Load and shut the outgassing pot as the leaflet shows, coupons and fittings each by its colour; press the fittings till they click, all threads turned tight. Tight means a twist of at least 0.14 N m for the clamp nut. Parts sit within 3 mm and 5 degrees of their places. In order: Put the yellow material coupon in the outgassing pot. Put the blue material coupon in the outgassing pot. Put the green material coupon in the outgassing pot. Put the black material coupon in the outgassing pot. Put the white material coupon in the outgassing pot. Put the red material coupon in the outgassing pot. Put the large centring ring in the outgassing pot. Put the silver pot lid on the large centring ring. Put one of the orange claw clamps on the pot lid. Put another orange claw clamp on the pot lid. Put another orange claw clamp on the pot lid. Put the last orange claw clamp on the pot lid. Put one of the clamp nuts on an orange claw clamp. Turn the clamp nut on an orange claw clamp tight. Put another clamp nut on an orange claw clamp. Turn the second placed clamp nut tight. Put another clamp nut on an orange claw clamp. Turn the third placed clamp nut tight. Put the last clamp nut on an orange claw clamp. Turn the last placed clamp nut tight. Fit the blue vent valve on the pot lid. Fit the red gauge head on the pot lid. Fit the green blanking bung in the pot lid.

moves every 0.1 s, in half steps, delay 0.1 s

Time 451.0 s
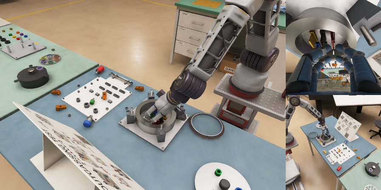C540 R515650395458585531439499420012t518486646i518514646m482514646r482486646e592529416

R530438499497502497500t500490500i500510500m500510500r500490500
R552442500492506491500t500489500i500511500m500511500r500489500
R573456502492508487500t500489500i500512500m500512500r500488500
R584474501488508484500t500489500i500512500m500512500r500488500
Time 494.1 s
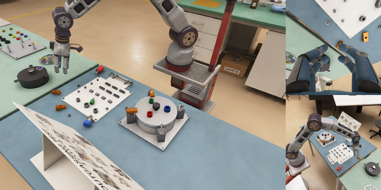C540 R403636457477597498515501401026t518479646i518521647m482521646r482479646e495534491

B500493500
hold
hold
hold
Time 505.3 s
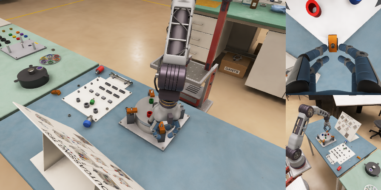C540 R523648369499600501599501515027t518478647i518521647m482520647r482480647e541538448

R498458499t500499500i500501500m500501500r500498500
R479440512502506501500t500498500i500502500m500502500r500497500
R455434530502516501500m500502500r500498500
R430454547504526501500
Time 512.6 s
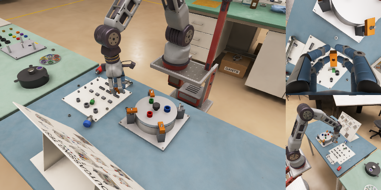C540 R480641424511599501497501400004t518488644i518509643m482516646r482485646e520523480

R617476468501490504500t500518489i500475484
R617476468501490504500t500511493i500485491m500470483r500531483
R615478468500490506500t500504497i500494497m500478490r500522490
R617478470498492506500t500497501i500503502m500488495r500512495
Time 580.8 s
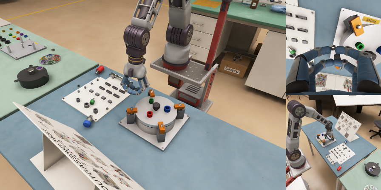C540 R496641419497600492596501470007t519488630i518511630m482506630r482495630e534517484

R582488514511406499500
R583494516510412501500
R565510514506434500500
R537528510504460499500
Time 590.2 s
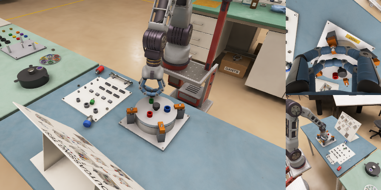C540 R513647422498599488598499478007t519488630i518512631m482505630r482494629e541514487

R486502510500598500500
R489502513500598500500
R491502514500598500500
R495502515500602500500
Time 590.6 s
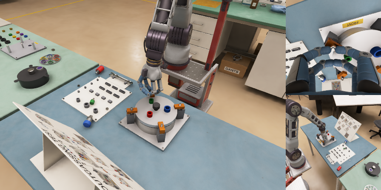C540 R510647424489599493558500419007t519488630i518512631m482505630r482494629e542514487

R498502518502608501500
R503502518502612501500
R505502518501614503500
R510504516499616502500
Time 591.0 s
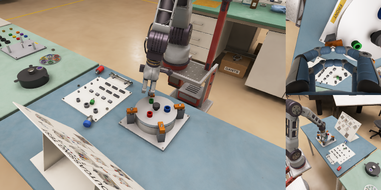C540 R509647428487599503483501401007t519488630i518511631m482505630r482494629e541515485

R512504514500618500500
R515502511500618500500
R517502507502618501500
R518502502502618501500
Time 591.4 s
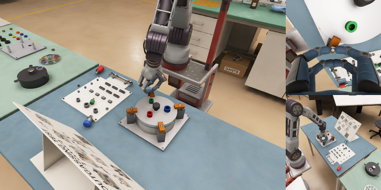C540 R512647432493599512414500449007t519488630i518511631m482505630r482494629e541516484

R520504498500616500500
R519504493500616500500
R518502489502618501500
R515502486502618501500
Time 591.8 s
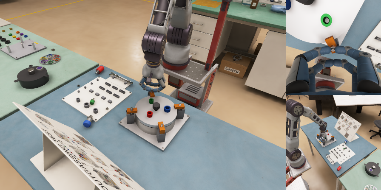C540 R517647432506599513410500543007t519488630i518511631m482505630r482494629e539516483

R512504483500616500500
R509504480500616500500
R505502478500616500500i500487493m500491494r500509495
R501502484500582500500t500503499i500494497m500496498r500504498
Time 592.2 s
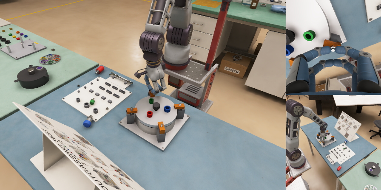C540 R519647429513599506465499594007t519488630i518512631m482505630r482494629e539516484

R499500491500534500500t500499500i500499500m500499500r500501500
R497500501500474500500i500501500m500501500r500499500
R496500511498420499500t500498500
R493500515500390500500m500501499r500499499
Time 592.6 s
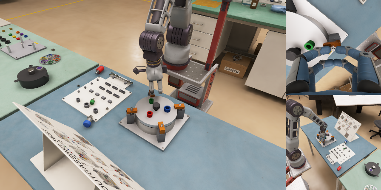C540 R520647428513599503483499599010t519487630i518513631m482507630r482493630e539516484

R491498514500384500500t500497500i500501500m500502500r500498500
R488500513501384498500t500495500i500505499m500506500r500494500
R486500512500384500500t500496500i500506499m500509500r500492500
R483500507500384500500t500499500i500503499m500508500r500493500
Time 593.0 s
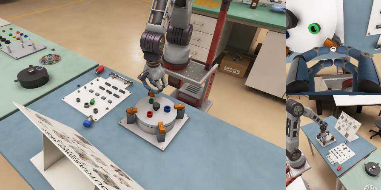C540 R517646431508599511420500560015t519484630i518515631m482509630r482491630e539516483

R482498503500384500500r500495501
R482500498500384500500i500499500
R484500497500386500500
R483500493500386500500
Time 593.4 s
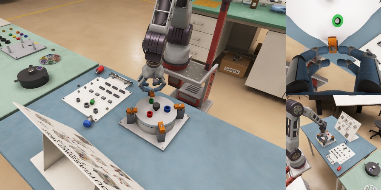C540 R513646432497599514403500477019t519483630i518518630m482517630r482484630e540516483

R487500489500384500500i500499500
R490500486500384500500
R491500482500384500500
R495500482500386500500
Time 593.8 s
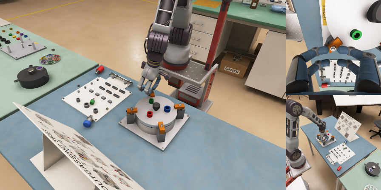C540 R510646430488599507455501411018t519483630i518517630m482517630r482483630e542515485

R499500483500390500500
R503500484498394499500t500504500i500497500m500497500r500504500
R507502485498398499500t500505500i500495500m500496500r500505500
R509502486500402500500m500496500r500505500
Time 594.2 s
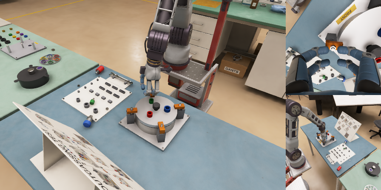C540 R510647426488599496536501407016t519484630i518516630m482516630r482484631e542514487

R510502488500404500500t500501500i500495500m500496500r500505500
R511502491500404500500t500498500i500500501m500496500r500505500
R514502494500404500500i500501500m500496500r500505500
R514502496500404500500m500495500r500505500
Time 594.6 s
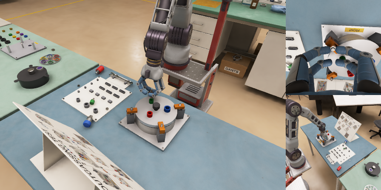C540 R512647423494599489589500454010t519487630i518512631m482511630r482490631e541514487

R515502499500402500500m500495500r500505500
R516502503500400500500m500495500r500503500
R513500504498408499500t500503499i500496498m500498498r500503498
R508500502499444497500t500506498i500491496m500494496r500507495
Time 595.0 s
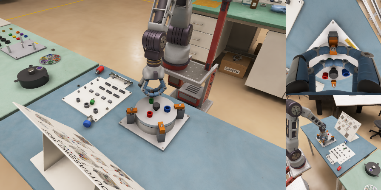C540 R516647423503599488597500526013t519485630i518514631m482507631r482494631e540514487

Rt500509496i500487494m500490493r500511492
R499500497500498500500i500488493m500489493r500511492
Rt500507496i500487493m500488493r500512492
R498500499500510500500r500512493
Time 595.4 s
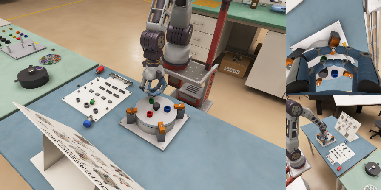C540 R517647423507599489587499549008t519489630i518512630m482507630r482495630e540515487

R492500498500546500500
R487502496502582501500
R484502499502596501500
R483500501500598500500
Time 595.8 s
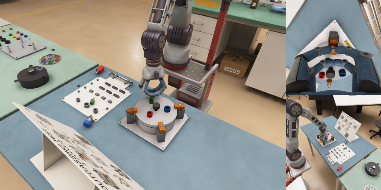C540 R516647422503599488598499518008t519489630i518512630m482507630r482495630e540515487

R484500503499596502500
R487500506499594502500
R487502508500594500500
R490502512500594500500
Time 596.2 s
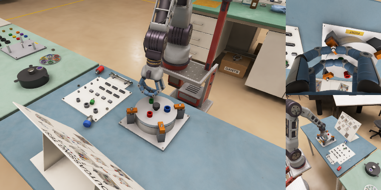C540 R512647423493599489586500448008t519489630i518512630m482507630r482495630e541514487

R492500512500596500500
R493502515500600500500
R497502516500606500500
R499502516500610500500
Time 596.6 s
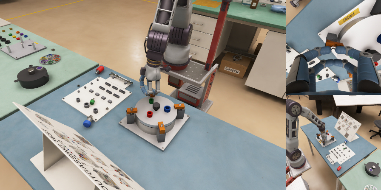C540 R510647426487599496530500405008t519488630i518512630m482507630r482495630e542515486

R503502516500614500500
R508502515502616501500
R512502514502616501500
R513502511500616500500
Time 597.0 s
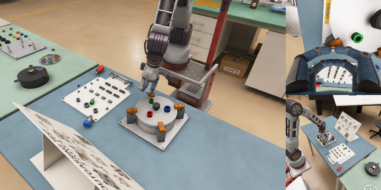C540 R510647430488599508448501414007t519488630i518512630m482507630r482495630e541515484

R517502507500616500500
R518500504500616500500
R519500500500616500500
R518502495500616500500
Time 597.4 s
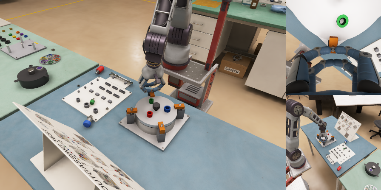C540 R514647433498599514401500484008t519488630i518512630m482507630r482495630e540516483

R518502491500616500500
R516502488500618500500
R514502483500618500500
R510502482500616500500
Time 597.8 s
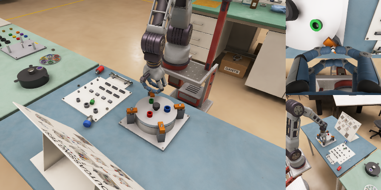C540 R518647432509599511425499566008t519488630i518512630m482507630r482495630e539516483

R504502480500616500500
R502500482500594500500t500504498i500493496m500493496r500507496
R499498489498548499500t500501500i500499500m500499500r500501500
R498498499498492499500t500499500i500501500m500501500r500499500
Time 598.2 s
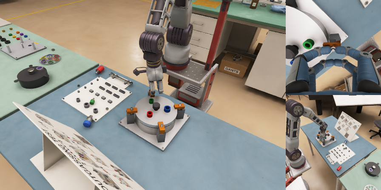C540 R520647428513599502496499600008t519488630i518512630m482507630r482495630e539516484

R497498510500434500500
R496498513501396498500t500498500m500501500
R493498515501384498500t500498500i500501500m500501500r500499500
R489500515500384500500t500495500i500504500m500504500r500496500
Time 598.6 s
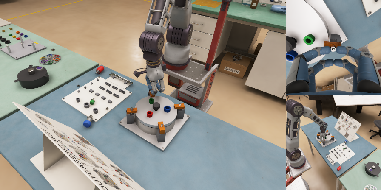C540 R519647429512599506459499591011t519487630i518514631m482508630r482494631e539516484

R486500512500386500500i500506500m500508500r500491500
R485500508500386500500i500504500r500491500
R484500503500384500500t500500501i500501500r500493500
R481500500500384500500i500499500
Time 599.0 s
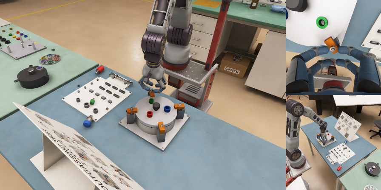C540 R516647432504599514404500527020t519482630i518518631m482515630r482487631e540516483

R482500498500384500500m500501500
R483500495500384500500i500499500
R487500489500384500500
R488500486500386500500
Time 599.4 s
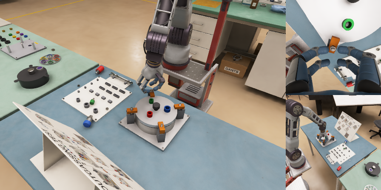C540 R512647432492599512418500443018t519483631i518518631m482517631r482483631e541516484

R490500484500386500500
R495500484500386500500
R499500483500388500500
R501500484500392500500t499503500i500497500m500497500r500503500
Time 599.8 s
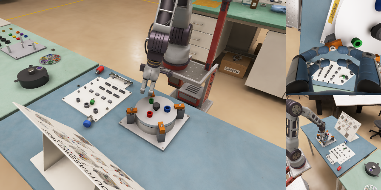C540 R509647428486599502490501401018t519483631i518517631m482517631r482483631e542515485

R505502485500396500500t499505500i500495500m500495500r500505500
R509502486500402500500i500495500m500495500r500505500
R510500488500406500500t500504500i500495500m500495500r500505500
R511500491500406500500t500498500i500495500m500495500r500505500
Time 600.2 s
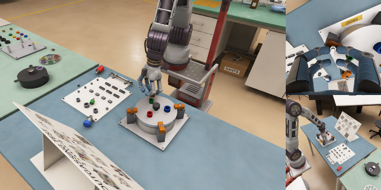C540 R511647424489599492563501422011t518487631i518514631m482513631r482487631e542514487

R513502494500406500500i500500499m500495500r500505500
R513504494501404498500m500495500r500505500
R513502498501404498500t500501499i500498499m500499499r500501499
R516502501500402500500t500505498i500492497m500496497r500504497
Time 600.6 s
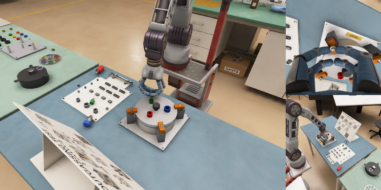C540 R514647422498599488598500482012t518485631i518513631m482507631r482493631e541514487

R516502503498400499500t500508496i500487494m500492494r500508494
R510502503498428499500
R501502503500470500500i500488494m500492495r500508495
R497502501500492500500t500506497i500487493
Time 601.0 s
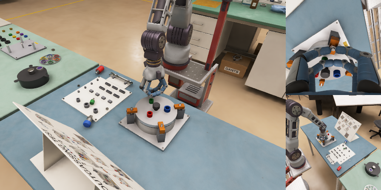C540 R517647423507599488589500546008t518488630i518512630m482506629r482494629e540515487

Ri500486493m500491495r500509495
Rt500506496m500491494r500509494
R497502501500502500500
R492502499500530500500
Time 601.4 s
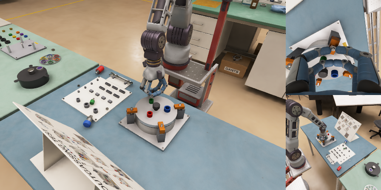C540 R517647423507599489587499549008t518488630i518512631m482506629r482494629e540515487

R486502498500570500500
R482502498500594500500
R483502501500598500500
R484502503500594500500
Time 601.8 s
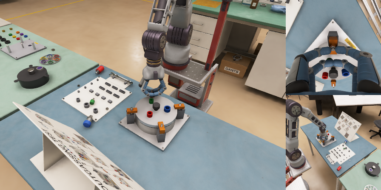C540 R515647422501599487600500508008t518488630i518512631m482506629r482494629e540514487

R485502508500594500500
R486502510500594500500
R488502513502594501500
R489502513502596501500
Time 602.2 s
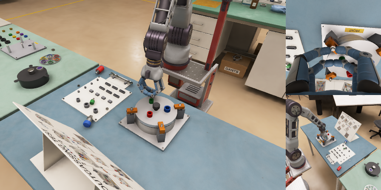C540 R512647423493599489581500442008t518488630i518512631m482506629r482494629e541514487

R493502517500598500500
R496502518500604500500
R498502518502610501500
R502502520502614501500
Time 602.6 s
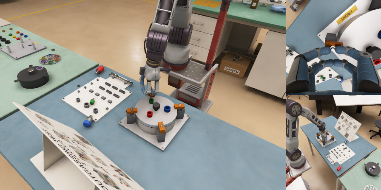C540 R509647426488599497521500402008t518487630i518512631m482506629r482494629e541515486

R507502519501616503500
R512502516501618503500
R515502513500618500500
R518502510500618500500
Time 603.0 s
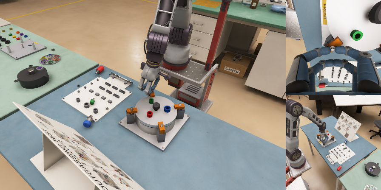C540 R510647431489599509440501420008t518487630i518511631m482506629r482494629e541515484

R519502506502618501500
R521502500502618501500
R520502496501618503500
R520502492499618502500
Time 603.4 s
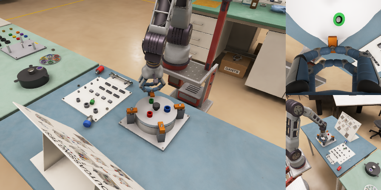C540 R514647433500599514400501495008t518487630i518512631m482506629r482494629e540516483

R517502487500618500500
R514502483500618500500
R511502480500616500500
R509502480500616500500t501507497i499486492
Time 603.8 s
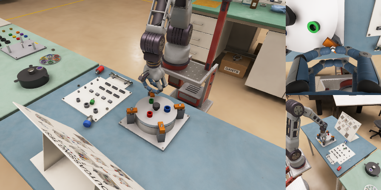C540 R518647431510599510432500573008t518488630i518511631m482506629r482494629e539516483

R505502478500612500500t500505498i500488494m500493496r500508496
R500502485500574500500t500502499i500495498m500497499r500503499
R498500493500524500500t500499500i500499500m500501500r500499500
R497500503500462500500t500499500i500501500
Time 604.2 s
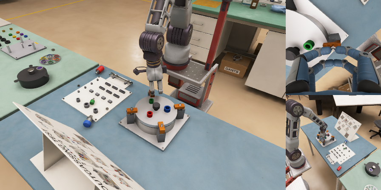C540 R520647428514599501499500600008t518488630i518512631m482506629r482494629e539516485

R496498511500412500500t500498500
R493498515500390500500i500501500m500501500r500499500
R489498515500384500500t500497500i500502500m500503500r500497500
R488500513502384501500t500495500i500504499m500507500r500493500
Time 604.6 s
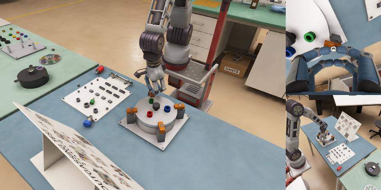C540 R519647430512599507449500586012t518486630i518514631m482507629r482493629e539516484

R486500510502384501500t500497500m500508500r500492500
R484500505500384500500i500502499m500506501r500493501
R480500502500384500500t500501501m500504501
R481500500500384500500
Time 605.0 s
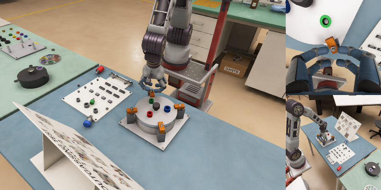C540 R515647432502599514401500516019t518483630i518517630m482515629r482485630e540516483

R482500496500384500500
R484500491500384500500
R487500488500386500500
R490500486500386500500
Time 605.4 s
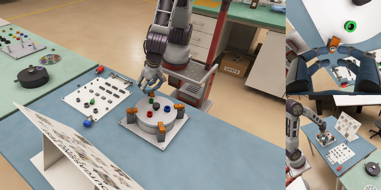C540 R511647431491599511424500435018t518483631i518517630m482517630r482483630e541516484

R493500483500384500500
R497500482500386500500
R501500484500390500500t500502500m500500501r500501501
R503502484500394500500t500505500i500496501m500496501r500504501
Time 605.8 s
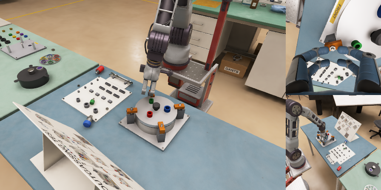C540 R510647427487599499511501401018t518483631i518517630m482517630r482483630e542515486

R505502485500400500500t500506500i500495500m500495500r500505500
R509500486500404500500i500495500m500495500r500505500
R512500489498406499500t500498500i500495500m500495500r500506500
R511502491498406499500i500500499m500495500r500505500
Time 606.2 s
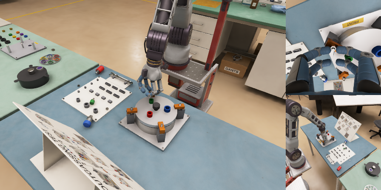C540 R511647424490599492570501428010t518488631i518513631m482513631r482487631e542514487

R513502494500408500500i500501500m500495500r500505500
R514502496500408500500m500495500r500505500
R515502499500406500500t500503499i500497499m500498498r500502498
R516502503500402500500t500506497i500492497m500495496r500505496
